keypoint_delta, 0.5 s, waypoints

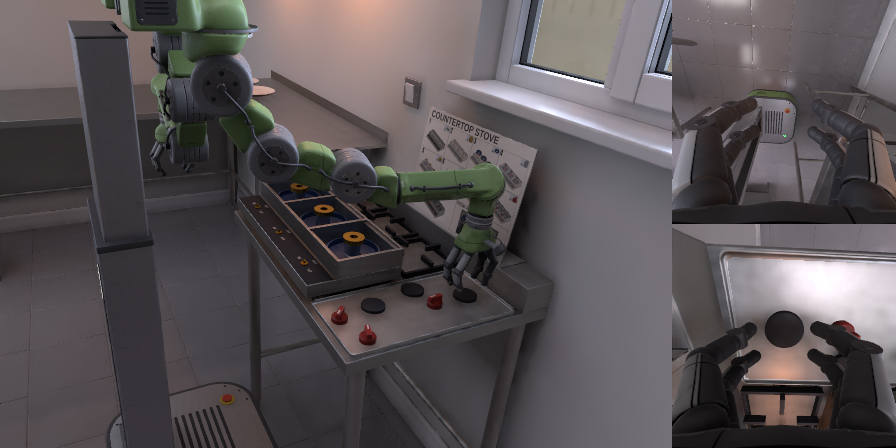R 353 672 1126, -1 100 0, -87 0 -49, 59, tips 19 -38 147, 18 37 146, -18 37 147, -18 -37 147. L -480 608 1622, 0 100 0, 87 0 49, 60, tips 18 38 147, 18 -38 146, -18 -38 146, -18 38 146. Base. Camera 728, 2 43 90, 100 -5 0

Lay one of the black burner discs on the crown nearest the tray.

R500535501496500497504500501t500500500i500500501m500500500r500500500 L500500500504500502496500498t500500500i500499501m500499501r500501501 B500500500
